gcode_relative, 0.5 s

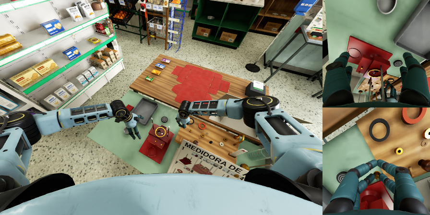R 458 -162 82, 6 -9 -99, -83 -56 0, 0, tips 19 -4 131, 19 8 131, -19 13 131, -19 -10 131. L 397 137 160, -2 -25 -97, 100 -6 0, 112, tips 19 66 131, 19 -66 131, -19 -66 131, -19 66 131. Base. Camera 124 -2 801, 55 -1 -84, -2 -100 0

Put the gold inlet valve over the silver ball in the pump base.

T1 G91 G1 X7.4 Y82.8 Z33.8 A-0.1 B0.0 C-19.4 S0.0
T2 G91 G1 X0.1 Y0.4 Z-0.1
